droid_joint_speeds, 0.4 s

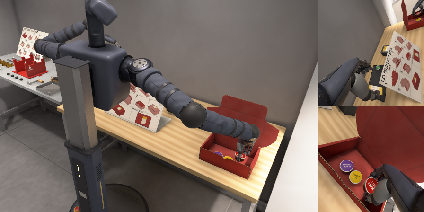R joints 108 117 -130 76 121 -47 -68, 232 -682 878, -9 -1 -100, 98 19 -9, 41, tips 15 17 124, 21 72 126, 4 74 125, -12 67 122, -28 69 109. L joints 61 75 -38 129 98 -71 3, 419 222 1177, 6 -7 -100, -64 76 -10, 66, tips 15 -6 124, 21 -87 125, 4 -87 125, -12 -88 122, -28 -90 109. Torso joints 770. Base. Camera -804 -783 1696, 76 41 -50, 48 -87 2

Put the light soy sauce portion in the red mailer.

[0.47, -0.05, -0.62, -0.29, 0.16, 0.14, -0.28, 0.73, 0.000, 0.000, 0.000, 0.000, 0.000, 0.000, 0.000, 0.000, 0.000, 0.000, 0.000, 0.000, 0.000, 0.000, 0.000, 0.00, 0.00, 0.00, 0.00, 0.00, 0.00, 0.00, 0.31, 0.000, 0.000, 0.000, 0.000, 0.000, 0.000, 0.000, 0.000, 0.000, 0.000, 0.000, 0.000, 0.000, 0.000, 0.000, 0.000, 0.000, 0.000, 0.000]
